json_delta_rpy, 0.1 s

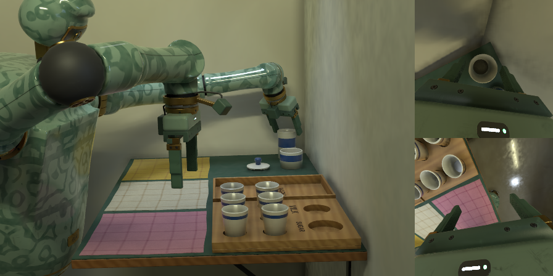R 457 -105 167, 0 0 -100, 0 -100 0, 110. L 593 687 94, 23 42 -88, 88 -48 0, 77. Base. Camera 734 -1165 467, -21 96 -21, 98 20 -4

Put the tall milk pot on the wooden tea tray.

{"left": {"position": {"x": 0.1, "y": 1.1, "z": -2.7}}}
